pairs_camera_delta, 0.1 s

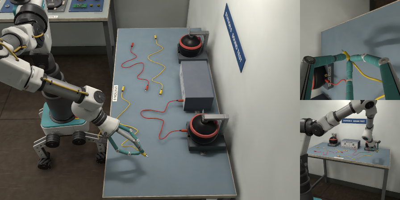R -44 207 1166, 68 63 36, -53 9 84, 9, tips 0 -18 199, 7 2 197, -7 2 197. Base. Camera 1128, 0 -63 -77

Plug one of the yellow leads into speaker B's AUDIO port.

position x=+46 y=-33 z=+24 rotation rx=+5.0 ry=-4.3 rz=-10.7 grip=-9 thumb thumb_x=+0 thumb_y=+1 thumb_z=+0 index index_x=-10 index_y=-2 index_z=-4 middle middle_x=+11 middle_y=-1 middle_z=-4 | base forward=+0 left=+0 turn_left=+0.0
